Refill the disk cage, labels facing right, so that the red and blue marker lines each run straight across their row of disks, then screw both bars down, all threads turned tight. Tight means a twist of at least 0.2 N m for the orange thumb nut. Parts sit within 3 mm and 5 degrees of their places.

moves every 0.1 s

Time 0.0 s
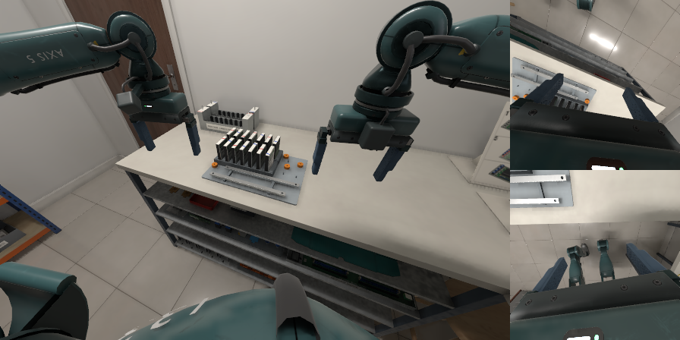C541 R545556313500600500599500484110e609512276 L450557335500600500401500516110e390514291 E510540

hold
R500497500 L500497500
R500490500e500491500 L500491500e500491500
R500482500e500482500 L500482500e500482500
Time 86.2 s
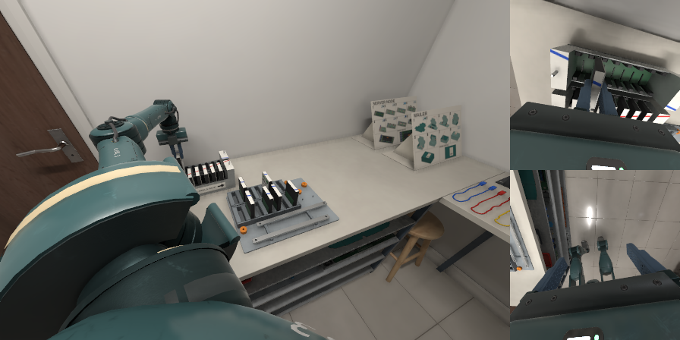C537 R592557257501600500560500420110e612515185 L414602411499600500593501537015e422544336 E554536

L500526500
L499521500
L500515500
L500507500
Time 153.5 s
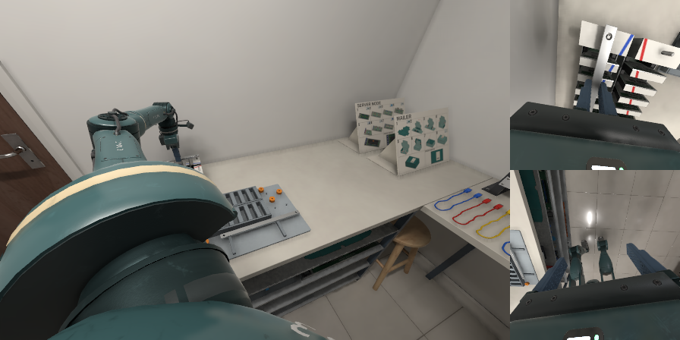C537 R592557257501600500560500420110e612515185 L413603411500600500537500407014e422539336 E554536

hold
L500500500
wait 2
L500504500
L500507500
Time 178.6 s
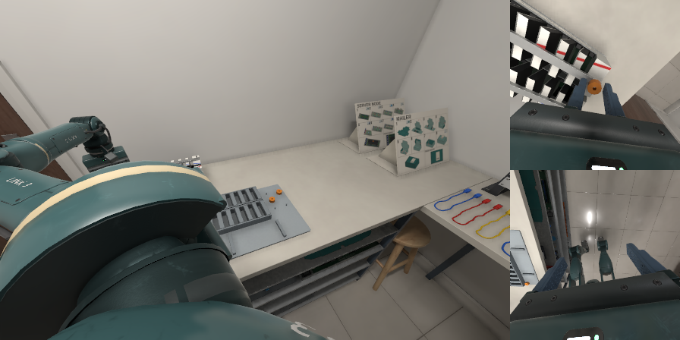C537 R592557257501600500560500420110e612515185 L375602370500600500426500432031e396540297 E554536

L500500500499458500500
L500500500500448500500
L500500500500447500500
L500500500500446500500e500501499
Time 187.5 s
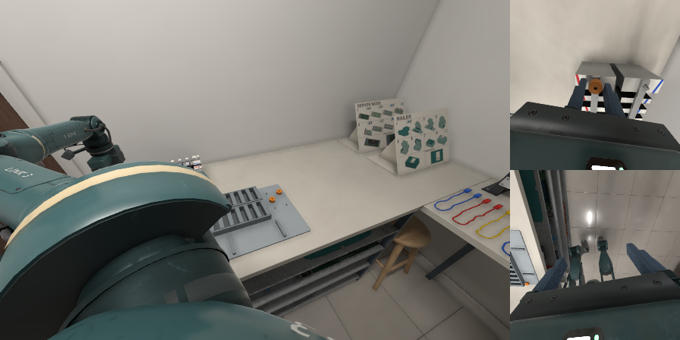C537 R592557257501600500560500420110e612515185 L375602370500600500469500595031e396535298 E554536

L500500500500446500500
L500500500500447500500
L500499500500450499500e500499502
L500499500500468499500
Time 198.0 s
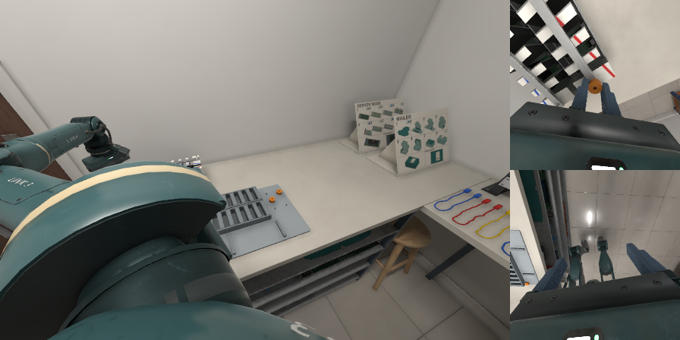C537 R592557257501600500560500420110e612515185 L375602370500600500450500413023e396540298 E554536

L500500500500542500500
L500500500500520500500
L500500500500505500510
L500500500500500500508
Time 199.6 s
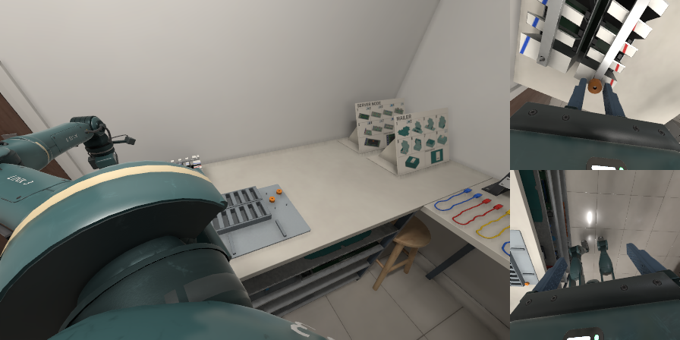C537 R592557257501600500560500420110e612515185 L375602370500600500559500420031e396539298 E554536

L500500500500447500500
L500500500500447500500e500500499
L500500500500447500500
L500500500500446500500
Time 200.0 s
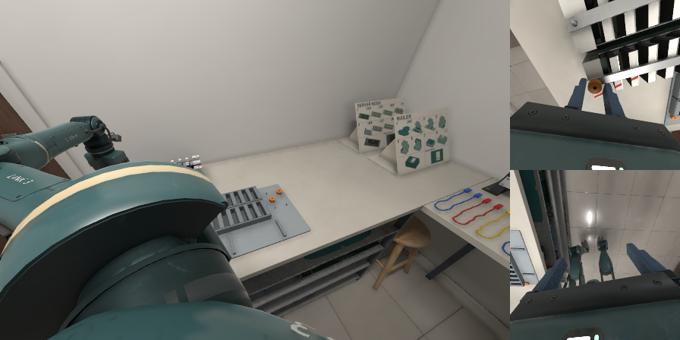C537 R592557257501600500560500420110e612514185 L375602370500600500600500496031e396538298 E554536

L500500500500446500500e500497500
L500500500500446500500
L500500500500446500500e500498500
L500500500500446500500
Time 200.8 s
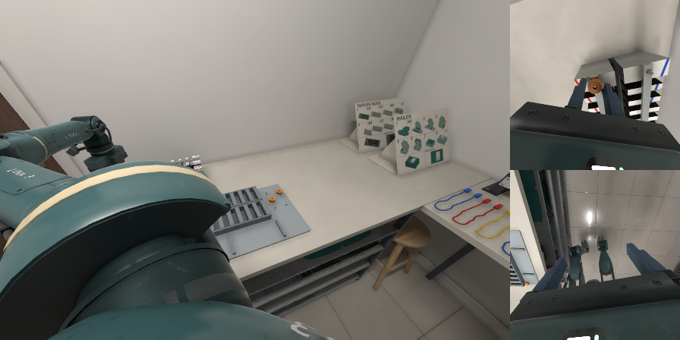C537 R592557257501600500560500420110e612515185 L375602370500600500499500600031e396536299 E554536

L500500500500446500500e500499500
L500500500500446500500
L500500501500447500500
L500500500500447500500e501495500
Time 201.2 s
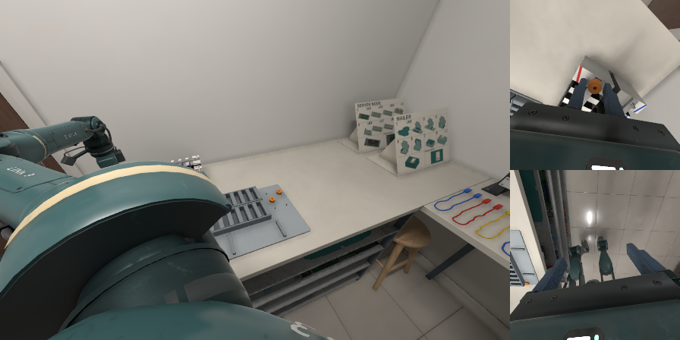C537 R592557257501600500560500420110e612515185 L375602370500600500435500576031e397534299 E554536

L500499500500458500500
L500499500500480500500
hold
L500501500500500500500
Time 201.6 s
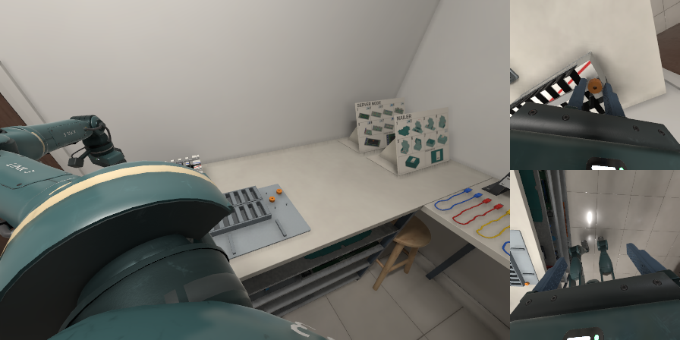C537 R592557257501600500560500420110e612514185 L375602370500600500407500537031e397533299 E554536

hold
hold
L500501500
L500501500500500500469
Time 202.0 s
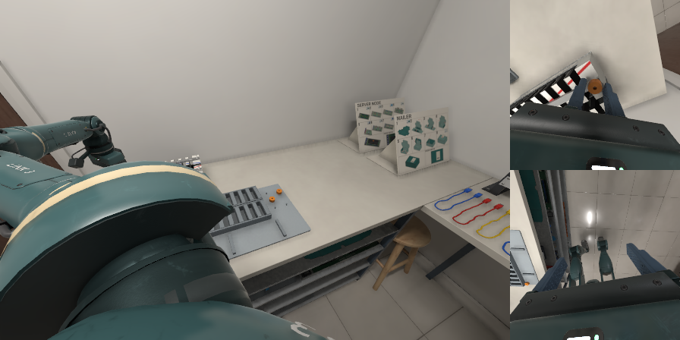C537 R592557257501600500560500420110e612514185 L375602370500600500407500537031e397533299 E554536

L500501500
hold
hold
L500500500500511500500
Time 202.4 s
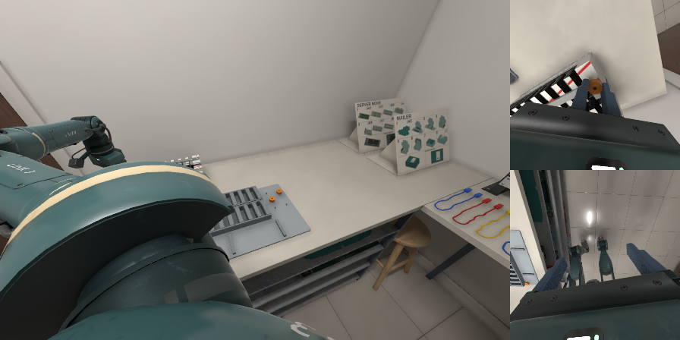C537 R592557257501600500560500420110e612514185 L375602370500600500407500537023e397533299 E554536

L500500500500532500500e499505498
L500500500500546500500
L500500500500550500500
L500500500500552500500e499506500
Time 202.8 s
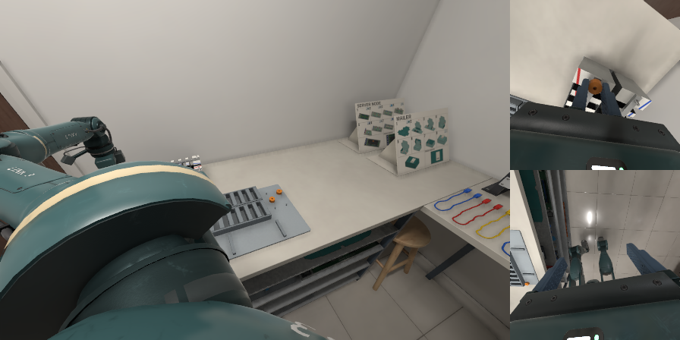C537 R592557257501600500560500420110e612515185 L375603370500600500452500588023e396535299 E554536

L500500500500552500500
L500500500500551500500
L500500500500552500500
L500500500500552500500e500503498
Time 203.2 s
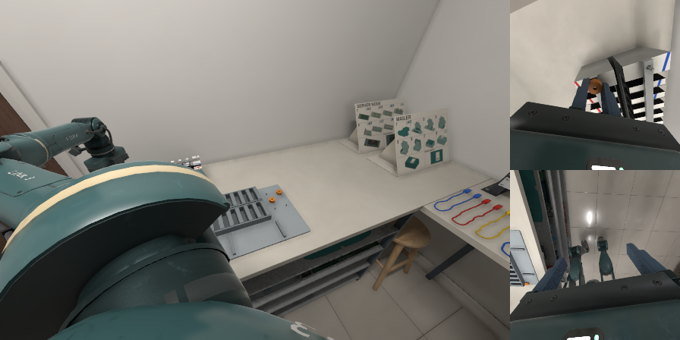C537 R592558257501600500560500420110e612515185 L375603370500600500527500596023e396537298 E554536

L500500499500551500500
L500500499500552500500
L500500499500551500500e499505500
L500500500500552500500
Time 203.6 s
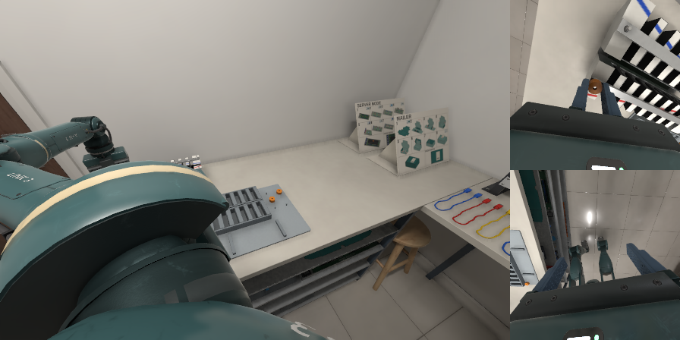C537 R592557257501600500560500420110e612514185 L375602370500600500587500550023e396537298 E554536

L500500500500552500500
L500500499500551500500
L500500499500551500500e499505499
L500500499500552500500
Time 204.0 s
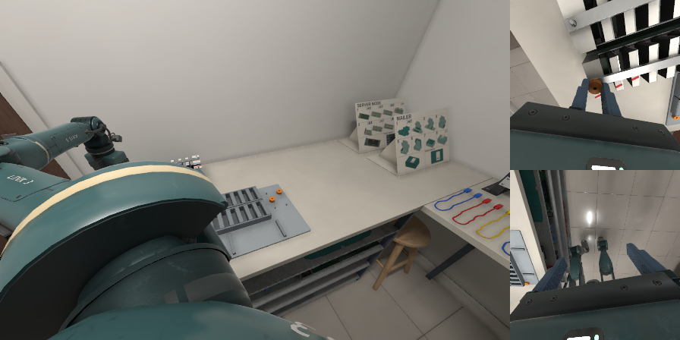C537 R592557257501600500560500420110e612514185 L375602370500600500599500485023e396539298 E554536

L500500499500551500500
L500500499500551500500
L500500499500552500500e499504500
L500500499500551500500
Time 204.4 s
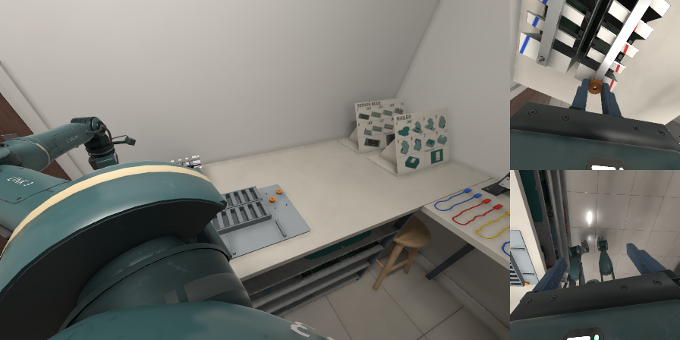C537 R592557257501600500560500420110e612515185 L375603370500600500552500415023e396540298 E554536

L500500499500551500500
L500500499500551500500
L500500499500552500500e499503501
L500500499500541500500
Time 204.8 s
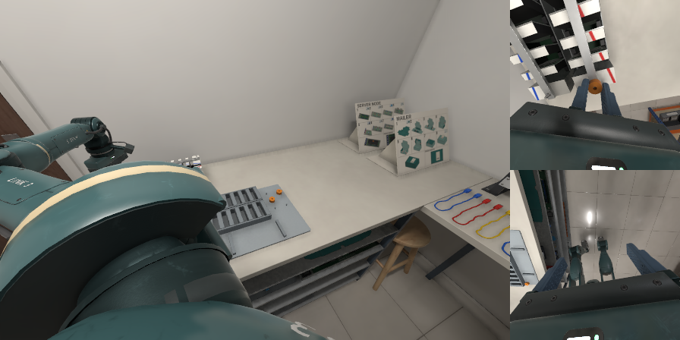C537 R592557257501600500560500420110e612515185 L375603370500600500489500401023e396540298 E554536

L500500499500521500500
hold
hold
L500500499499521500500
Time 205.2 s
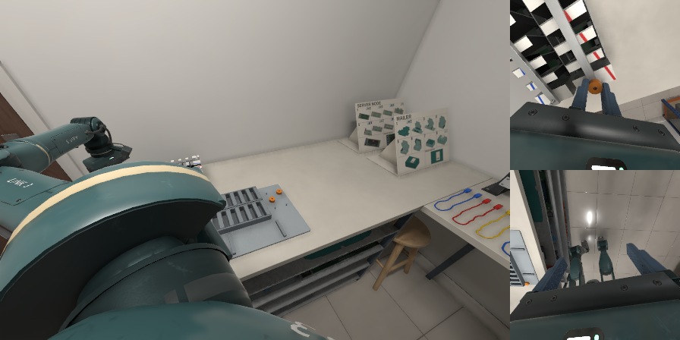C537 R592557257501600500560500420110e612515185 L375603370500600500468500405024e396540297 E554536

L500500499499537500500
L500500499500527500500
L500500500500511500500
hold
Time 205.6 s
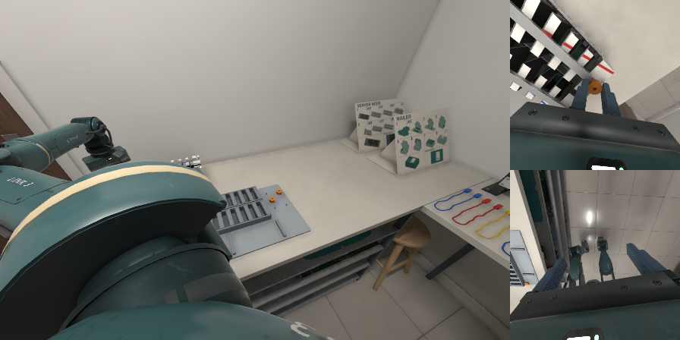C537 R592557257501600500560500420110e612515185 L375603370500600500440500420024e396540298 E554536

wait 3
L499500500
hold
hold
L499500500500500500510
L499500500500500500508
hold
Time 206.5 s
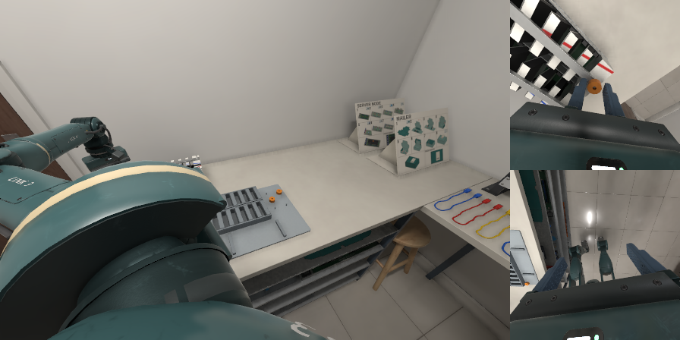C537 R592557257501600500560500420110e612515185 L375603370500600500440500420033e396540298 E554536

hold
L500496500
L500489500e500498498
L505484500500499500500e499498498
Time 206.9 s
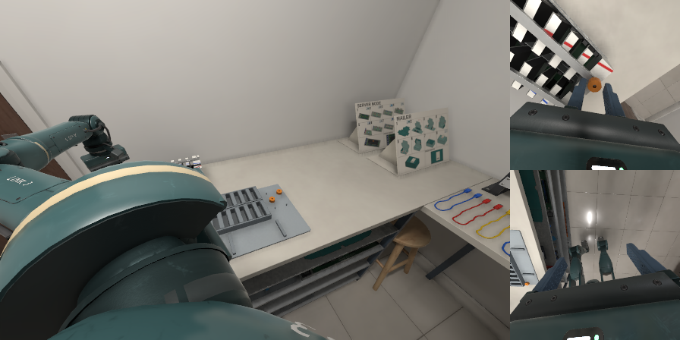C537 R592557257501600500560500420110e612515185 L375601370500600500440500420032e396539298 E554536

L514482501500497500500e499494497
L528486501500494500500e499491494
L543493501500491500500e498495494
L552497502500489500500e499498497
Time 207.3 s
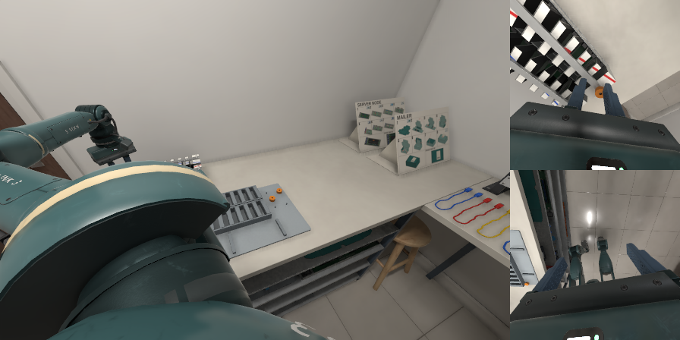C537 R592557257500600500560500420110e612514185 L386594370500600500447500415032e395537295 E554536

L554500503500489500500e500499500
L555502502500489499500
L555500502500488499500
L555500502499488499500
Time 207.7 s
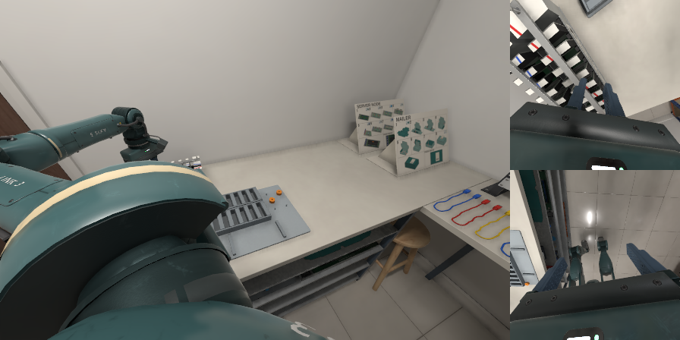C537 R592558257501600500560500420110e612515185 L410596371500600500462500407032e396537297 E554536

L555499503500488500500
L554500502500488500500e507502519
L555500502500488499500e509505523
L554500502500489499500e511503525
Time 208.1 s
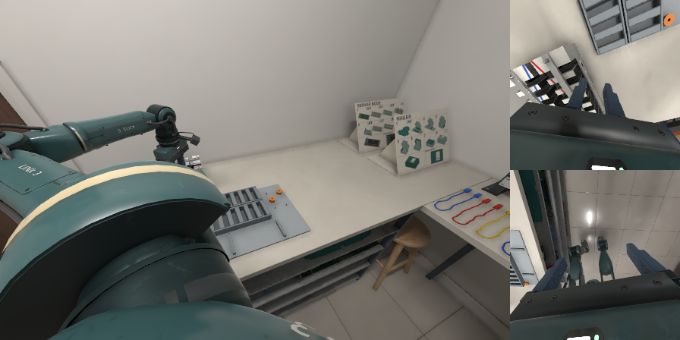C537 R592557257500600500560500420110e612515185 L434595372500600500479500402032e399536305 E554536

L554499502500489500500e513500527
L554500502500488500500e517503531
L554500503500488500500
L554502502500488499500
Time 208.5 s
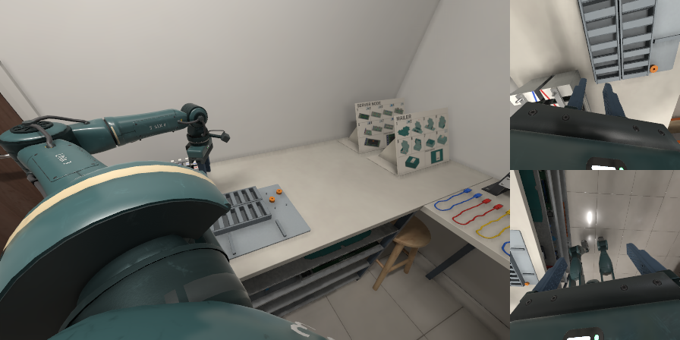C537 R592557257501600500560500420110e612515185 L458595373499600500496500400032e406537319 E554536

L555505501500488499500
L553509502500489500500
L552515503500489500500
L550521503500489500500
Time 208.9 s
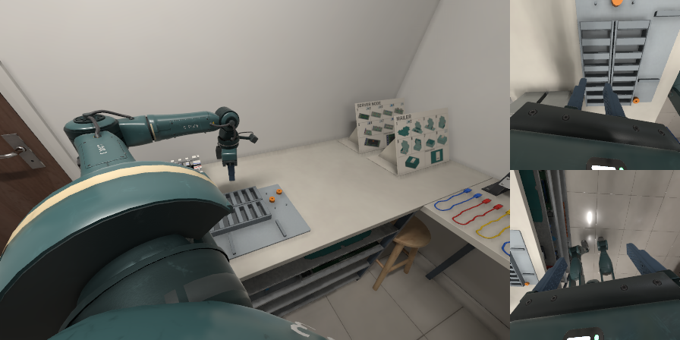C537 R592557257501600500560500420110e612515185 L481599374500600500513500401032e418539333 E554536

L547525502500490500500
L546529501501490499500
L544531502501490499500
L543532502500491500500
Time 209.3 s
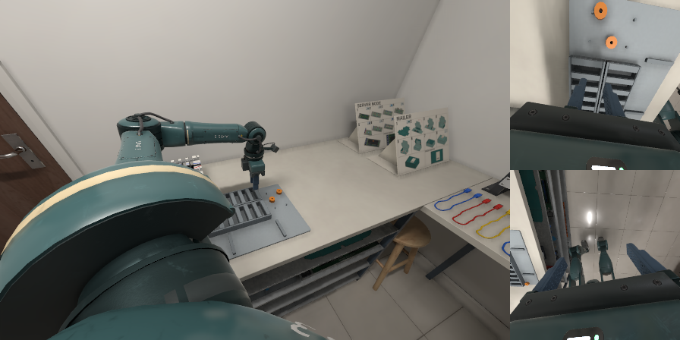C537 R592557257501600500560500420110e612515185 L501611375500600500528500404032e434543344 E554536

L541531502500492500500
L534526501500493500500e533509512
L523518501501495499500
L514509501501497499500
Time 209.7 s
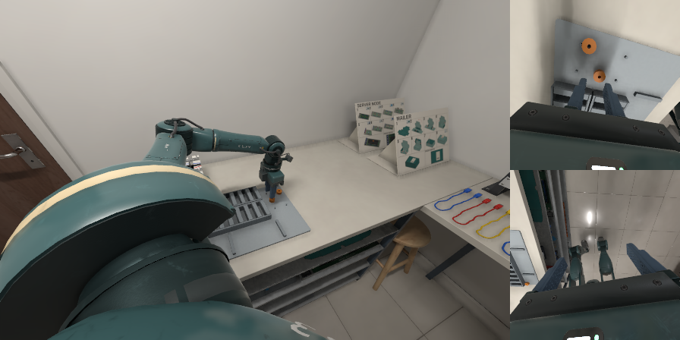C537 R592557257501600500560500420110e612515185 L516622376500600500538500407032e448547350 E554536

hold
hold
hold
hold
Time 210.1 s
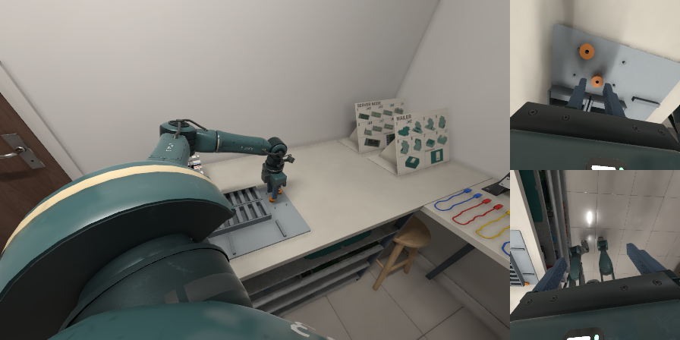C537 R592557257501600500560500420110e612515185 L517623376500600500539500408032e449548350 E554536

L501506498500499500500
L501512496500497500500
L501515496
L500514498500500500468
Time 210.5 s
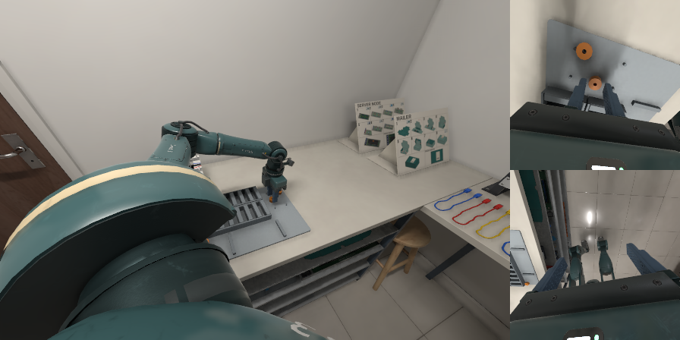C537 R592557257501600500560500420110e612515185 L518627374500600500541500409032e450549350 E554536

L500509500
hold
hold
L500500501
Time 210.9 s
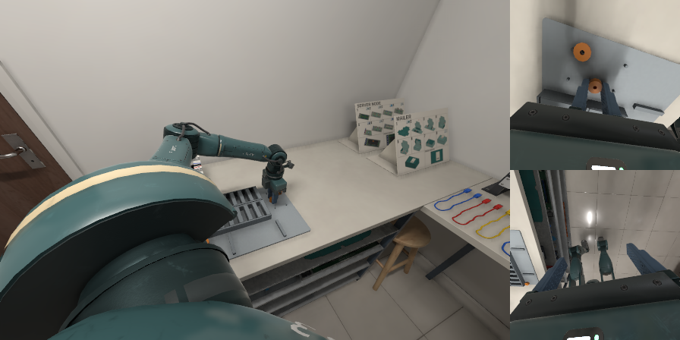C537 R592557257501600500560500420110e612515185 L518629374500600500541500409023e450550350 E554536

L500493501
L499483500500499500500
L497468500500497500500
L495455503500493500500
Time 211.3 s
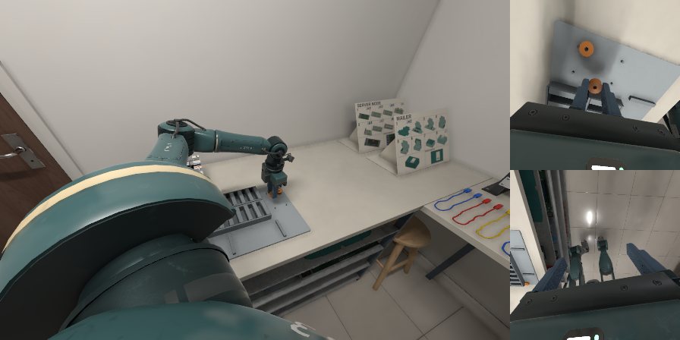C537 R592557257501600500560500420110e612515185 L517619375500600500544500410023e448548350 E554536

L487451507500484500500
L478453511500473500500
L470462515499464500500
L466472517499459500500
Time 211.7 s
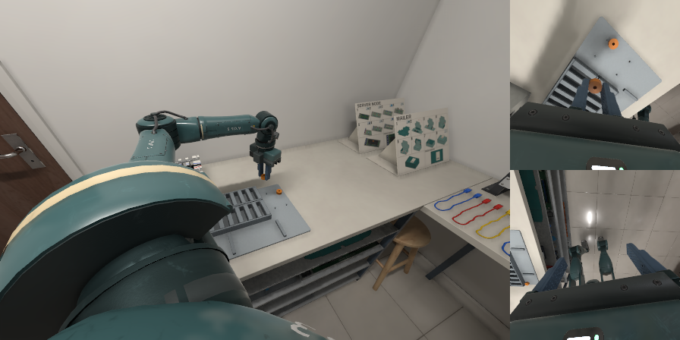C537 R592557257501600500560500420110e612515185 L507601380500600500578500437023e440543347 E554536

L464480518500456500500
L464486518500455501500
L464490519500455501500
L464494519500456500500
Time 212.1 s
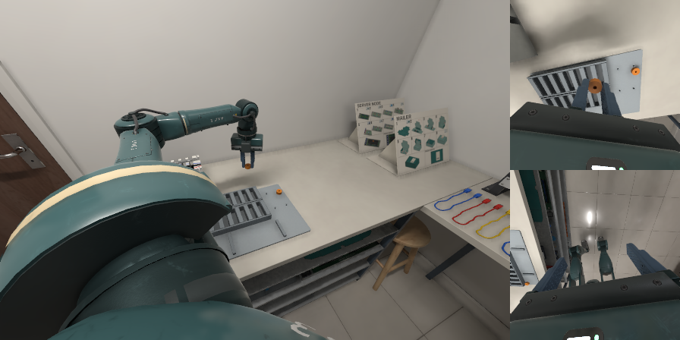C537 R592557257500600500560500420110e612515185 L491595388500600500600500500023e431541343 E554536

L463497518500456500500
L464498518500456500500
L464499518500455500500
L464500518500456500500
